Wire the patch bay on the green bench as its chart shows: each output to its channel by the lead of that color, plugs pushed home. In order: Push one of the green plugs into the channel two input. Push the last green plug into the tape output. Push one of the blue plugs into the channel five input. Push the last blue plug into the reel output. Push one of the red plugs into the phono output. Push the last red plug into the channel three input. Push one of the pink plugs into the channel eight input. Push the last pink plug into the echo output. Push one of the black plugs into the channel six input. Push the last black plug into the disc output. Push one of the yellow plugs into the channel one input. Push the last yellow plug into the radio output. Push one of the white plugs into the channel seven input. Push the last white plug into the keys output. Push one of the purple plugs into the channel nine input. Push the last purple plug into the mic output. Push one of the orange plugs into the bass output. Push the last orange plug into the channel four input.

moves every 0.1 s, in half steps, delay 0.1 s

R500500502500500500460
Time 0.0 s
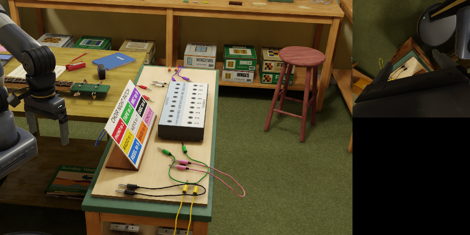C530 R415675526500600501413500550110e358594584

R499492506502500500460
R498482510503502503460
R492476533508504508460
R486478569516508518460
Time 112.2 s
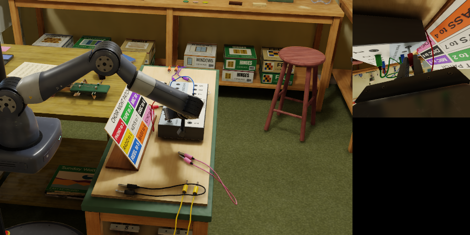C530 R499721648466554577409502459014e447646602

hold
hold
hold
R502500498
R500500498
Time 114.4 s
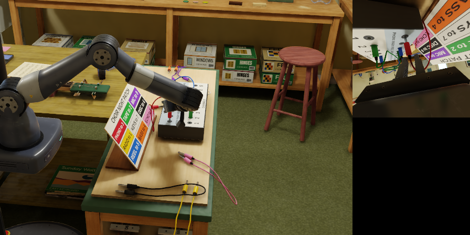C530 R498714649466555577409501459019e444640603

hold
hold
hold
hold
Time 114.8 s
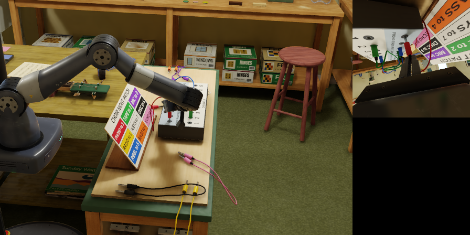C530 R498714649466555577409501459006e444640603

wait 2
R498498498500500498500
R498502498
R500510498
R500518498
R498528498
R498538500
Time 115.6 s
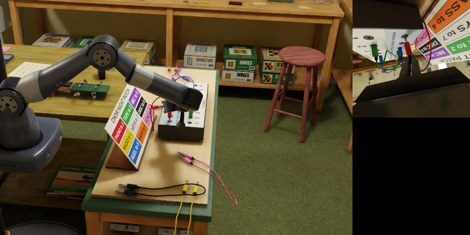C530 R498714649466553577409502459005e445641602

R498548500
R498548498
R497540495
R497534495
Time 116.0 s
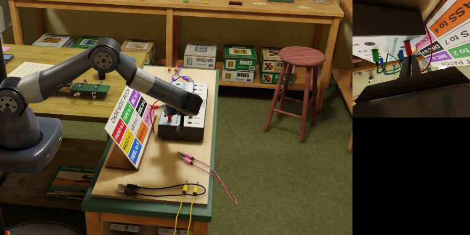C530 R498719650466553578409502459006e446643603

R499534496
R499536496
hold
hold
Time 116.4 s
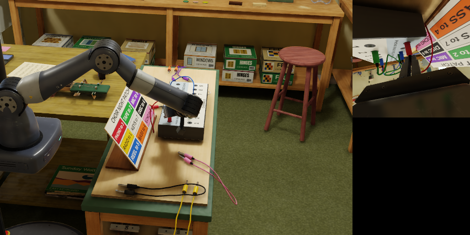C530 R498719650466552578409503459005e447644602

hold
R497528495
R497518495
R497508495
R497500495
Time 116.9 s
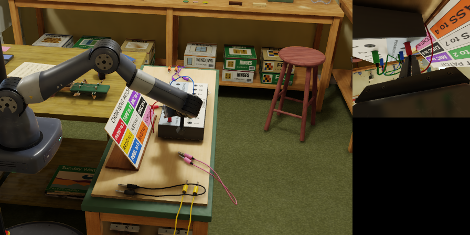C530 R498719650466553578409502459005e446643603

R497498495
hold
hold
R498498498500500500500
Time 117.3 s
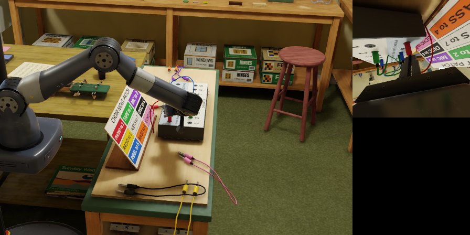C530 R498719650467554577409502459005e446642603

hold
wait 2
R497498497500500500518
hold
hold
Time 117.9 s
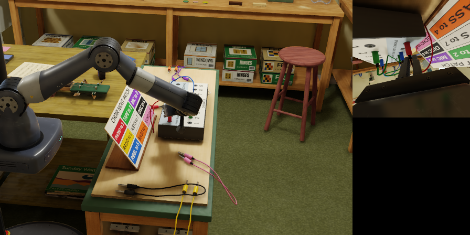C530 R498719650467554577409502459019e445642603

hold
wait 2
R502490490498500500500
R507480477
R515462458
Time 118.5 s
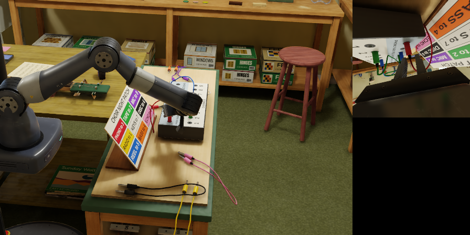C530 R499718648467555576409501459023e445642602

R520448445
R516432434498500498500
R503424439493496492500
R463434472484492480500
